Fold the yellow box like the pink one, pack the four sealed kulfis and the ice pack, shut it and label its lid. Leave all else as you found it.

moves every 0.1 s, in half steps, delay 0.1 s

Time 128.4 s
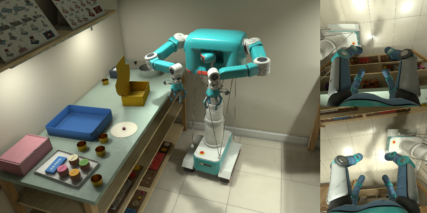C531 R508737651501600502594499533068t500459623i541500623m500540623r459500623e467690711 L562736624499600501533501406068t500541623i541500623m500460623r460500623e633679630

L499496503 B489551550
B492553535
R497500499500502500500 B494555521
R499498503 L498498501 B498556511
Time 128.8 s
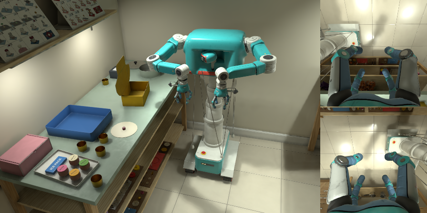C531 R518737645501600502591499542068t500459623i541500623m500540623r459500623e471690702 L574736623499600501543501410068t500541623i541500623m500460623r460500623e644679638

L499498503500502500500 B504557501
R501496502 L502498499 B513558488
B520558477
B527557477
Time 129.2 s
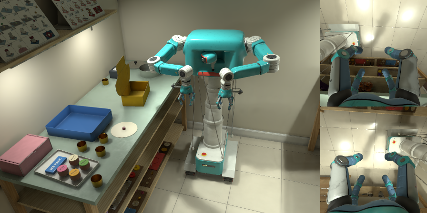C531 R521737638500600502589499546068t500459623i541500623m500540623r459500623e472690692 L578737619499600501546501411068t500541623i541500623m500460623r460500623e649679638

B534557477
B541556476
B547555476
L497498499 B553554476
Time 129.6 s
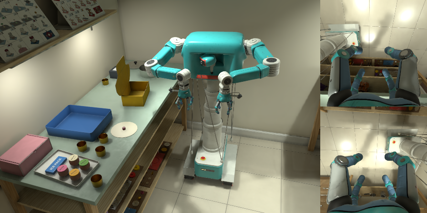C531 R516737624500600502589499546068t500459623i541500623m500540623r459500623e468690680 L574736605499600501546501411068t500541623i541500623m500460623r460500623e645679626

B558553476
R500498500 B563552476
B567551475
B570549475
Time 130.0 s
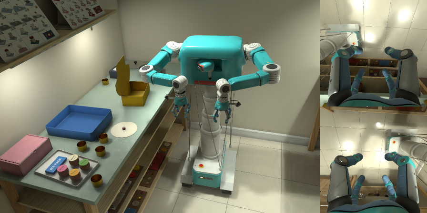C531 R509737601500600502589499546068t500459623i541500623m500540623r459500623e462690657 L566736582499600501546501411068t500541623i541500623m500460623r460500623e638679604

B572548475
B574547475
B576545474
B577544474
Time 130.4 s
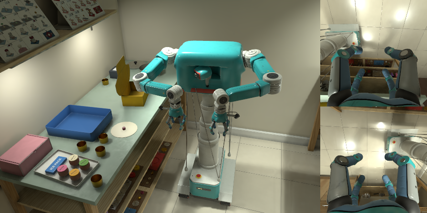C531 R500737572500600502589499546068t500459623i541500623m500540623r459500623e453690629 L558736553499600501546501411068t500541623i541500623m500460623r460500623e629679575

B577542474
B576541474
B575539473
B574538473
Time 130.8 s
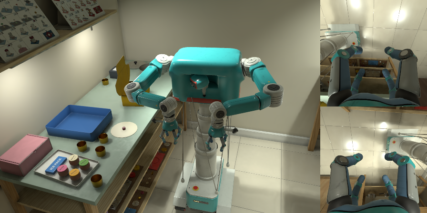C531 R491737542500600502589499546068t500459623i541500623m500540623r459500623e444690599 L548736523499600501546501411068t500541623i541500623m500460623r460500623e620679545

R499498503 B572537473
B569535473
B565534473
B561533472
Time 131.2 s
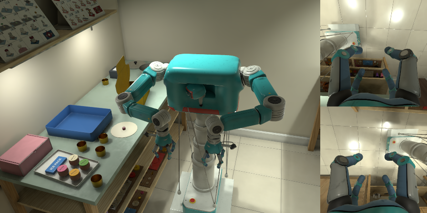C531 R482738514501600502589499546068t500459623i541500623m500540623r459500623e435690570 L540737494500600501546501411068t500541623i541500623m500460623r460500623e612679516

B556532472
B551531472
L500496504 B546530473
B541529473
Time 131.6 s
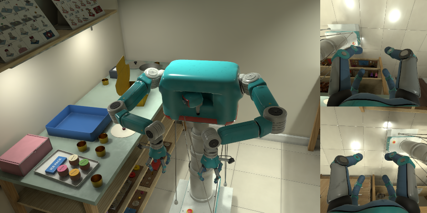C531 R476737492501600502589499546068t500459623i541500623m500540623r459500623e428690548 L533736473500600501546501411068t500541623i541500623m500460623r460500623e605679493

B535529473
B528528473
B521528473
R500494504 B515528473
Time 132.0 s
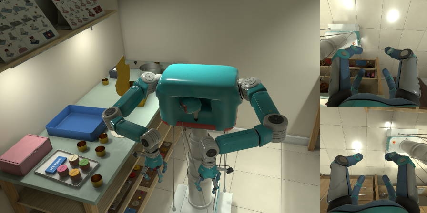C531 R472738479501600502589499546068t500459623i541500623m500540623r459500623e424690534 L529737460500600501546501411068t500541623i541500623m500460623r460500623e600679479

B508528473
hold
hold
hold
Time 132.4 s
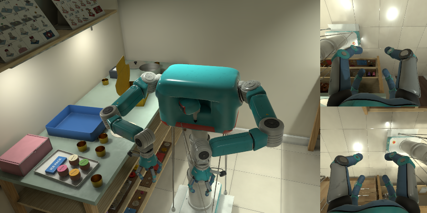C531 R466737481501600502591499541068t500459623i541500623m500540623r459500623e421690537 L522736459500600501541501409068t500541623i541500623m500460623r460500623e594679473

R506498498
hold
hold
hold
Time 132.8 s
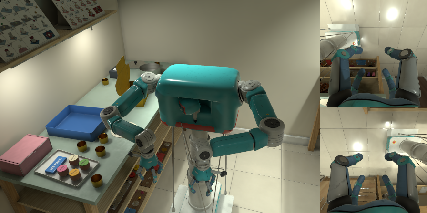C531 R467737480501600502591499541068t500459623i541500623m500540623r459500623e421690536 L523737458500600501541501409068t500541623i541500623m500460623r460500623e594679473

hold
hold
R474498514500518500500 L506496501 B500500500
R447498532500538500500 L514494503
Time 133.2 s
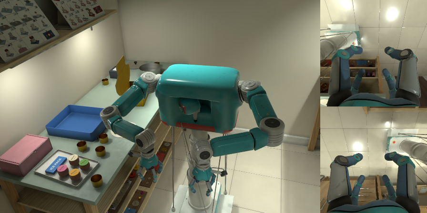C531 R466737480501600502592499540068t500459623i541500623m500540623r459500623e421690536 L523736458500600501541501409068t500541623i541500623m500460623r460500623e595679473

R430498543500550500500 L518494503
R423498542500554500500 L518496505
R423498542498556501500 L521496503
R421498543499556503500 L525494503
